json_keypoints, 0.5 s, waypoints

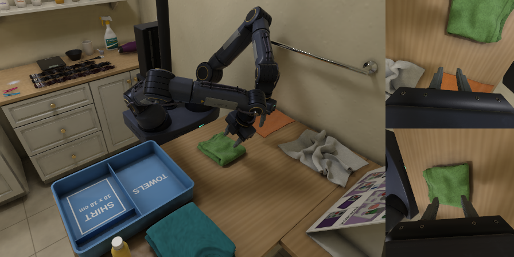R 452 -9 102, -37 0 -93, 93 0 -37, 51. L 448 146 113, 0 0 -100, -99 -17 0, 30. Base. Camera 964 -587 733, -63 48 -61, 60 80 0
{"right": {"points": [496.4, -9.1, 213.2, 419.1, -9.3, 114.9, 484.5, -9.6, 88.6]}, "left": {"points": [448.3, 145.5, 233.1, 423.4, 141.7, 113.2, 472.4, 150.0, 113.1]}, "base": [0.0, 0.0, 0.000]}

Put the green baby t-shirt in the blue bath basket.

{"right": {"points": [521.3, -9.5, 204.1, 434.2, -9.1, 113.8, 499.7, -9.2, 80.5]}, "left": {"points": [448.0, 145.4, 233.1, 423.3, 141.7, 113.2, 472.4, 150.0, 113.1]}}
